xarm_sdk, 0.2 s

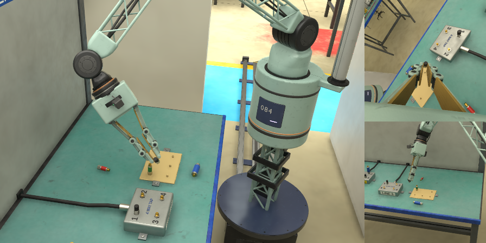R 831 -89 999, -17 60 -78, 74 -44 -50, 12. Base. Camera 1625 582 1771, -69 -49 -53, -60 80 5
arm.set_servo_cartesian([830.5, -88.6, 999.2, -147.4, -21.6, 45.9])
arm.set_gripper_position(59)
base.move(0.0, 0.0, 0.0)

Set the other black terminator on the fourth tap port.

arm.set_servo_cartesian([847.6, -69.8, 998.2, -151.8, -29.7, 52.3])
arm.set_gripper_position(2)
base.move(0.1, 0.1, 0.0)
